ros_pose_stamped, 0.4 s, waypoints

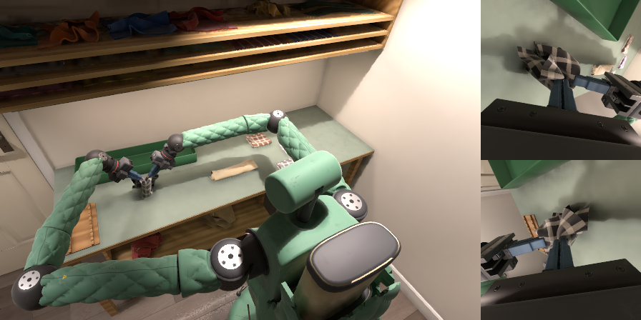R 702 370 118, 1 69 -72, -1 -72 -69, 2. L 703 430 124, -1 -63 -77, -1 -77 63, 2. Base. Camera -263 420 1045, 64 -36 -68, -45 -89 4
right_pose: {position: {x: 0.7023, y: 0.3704, z: 0.1178}, orientation: {x: -0.927, y: 0.006, z: -0.001, w: 0.374}}
right_gripper: {position: 0.0019}
left_pose: {position: {x: 0.7029, y: 0.4305, z: 0.1239}, orientation: {x: 0.941, y: -0.005, z: -0.002, w: 0.337}}
left_gripper: {position: 0.0020}
base: {forward: 0.0000, left: 0.0000, turn_left: 0.000}

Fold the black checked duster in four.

right_pose: {position: {x: 0.7022, y: 0.3368, z: 0.0963}, orientation: {x: -0.936, y: 0.007, z: -0.003, w: 0.353}}
right_gripper: {position: 0.0007}
left_pose: {position: {x: 0.7027, y: 0.3956, z: 0.1120}, orientation: {x: 0.940, y: -0.005, z: -0.004, w: 0.342}}
left_gripper: {position: 0.0000}
base: {forward: 0.0000, left: 0.0001, turn_left: 0.000}
